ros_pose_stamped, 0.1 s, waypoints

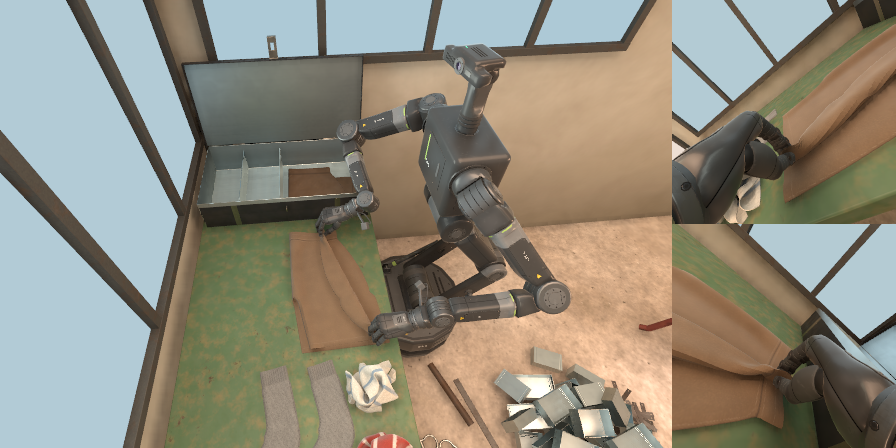R 445 -4 832, 38 0 -93, 93 1 38, 0, tips 19 41 123, 21 57 127, 7 54 127, -12 47 122, -28 49 110. L 323 419 836, 44 -1 -90, -90 -1 -44, 0, tips 19 -40 123, 21 -55 127, 7 -50 125, -12 -47 122, -28 -49 109. Base. Camera 500 866 1933, -8 -63 -77, -99 12 0
right_pose: {position: {x: 0.4452, y: -0.0039, z: 0.8324}, orientation: {x: 0.692, y: 0.696, z: 0.135, w: 0.136}}
right_gripper: {position: 0.0000}
right_thumb: {thumb_x: 0.0189, thumb_y: 0.0413, thumb_z: 0.1228}
right_index: {index_x: 0.0210, index_y: 0.0575, index_z: 0.1268}
right_middle: {middle_x: 0.0067, middle_y: 0.0544, middle_z: 0.1268}
right_ring: {ring_x: -0.0124, ring_y: 0.0472, ring_z: 0.1220}
right_little: {little_x: -0.0278, little_y: 0.0490, little_z: 0.1095}
left_pose: {position: {x: 0.3226, y: 0.4187, z: 0.8360}, orientation: {x: -0.692, y: 0.685, z: -0.164, w: 0.155}}
left_gripper: {position: 0.0000}
left_thumb: {thumb_x: 0.0189, thumb_y: -0.0403, thumb_z: 0.1233}
left_index: {index_x: 0.0211, index_y: -0.0549, index_z: 0.1265}
left_middle: {middle_x: 0.0074, middle_y: -0.0502, middle_z: 0.1254}
left_ring: {ring_x: -0.0124, ring_y: -0.0472, ring_z: 0.1219}
left_little: {little_x: -0.0278, little_y: -0.0491, little_z: 0.1091}
base: {forward: 0.0000, left: 0.0000, turn_left: 0.000}

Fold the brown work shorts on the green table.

right_pose: {position: {x: 0.4438, y: -0.0036, z: 0.8301}, orientation: {x: 0.692, y: 0.696, z: 0.135, w: 0.136}}
right_thumb: {thumb_x: 0.0206, thumb_y: 0.0746, thumb_z: 0.1038}
right_index: {index_x: 0.0196, index_y: 0.0317, index_z: 0.1151}
right_middle: {middle_x: 0.0052, middle_y: 0.0405, middle_z: 0.1195}
right_ring: {ring_x: -0.0124, ring_y: 0.0480, ring_z: 0.1220}
right_little: {little_x: -0.0277, little_y: 0.0490, little_z: 0.1095}
left_pose: {position: {x: 0.3204, y: 0.4185, z: 0.8311}, orientation: {x: -0.693, y: 0.686, z: -0.159, w: 0.153}}
left_thumb: {thumb_x: 0.0203, thumb_y: -0.0749, thumb_z: 0.1040}
left_index: {index_x: 0.0194, index_y: -0.0302, index_z: 0.1150}
left_middle: {middle_x: 0.0048, middle_y: -0.0406, middle_z: 0.1200}
left_ring: {ring_x: -0.0124, ring_y: -0.0489, ring_z: 0.1219}
left_little: {little_x: -0.0275, little_y: -0.0508, little_z: 0.1090}
base: {forward: -0.0001, left: -0.0001, turn_left: 0.000}
